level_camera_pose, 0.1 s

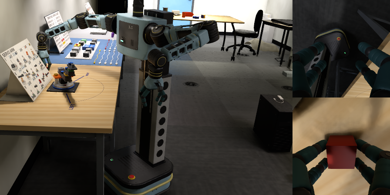R -691 638 2048, 0 100 0, -79 0 61, 40, tips 18 -28 131, 19 29 131, -19 28 131, -19 -28 131. L 54 539 1300, -6 98 16, -95 0 -31, 54, tips 19 35 131, 19 -35 131, -19 -35 131, -19 35 131. Base. Camera 674, 2 37 93, 100 -6 0
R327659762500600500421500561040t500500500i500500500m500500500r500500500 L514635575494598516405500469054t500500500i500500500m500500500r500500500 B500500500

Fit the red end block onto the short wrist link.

R327658762500600500421500561024t500516495i500475492m500476491r500524492 Lt500499500
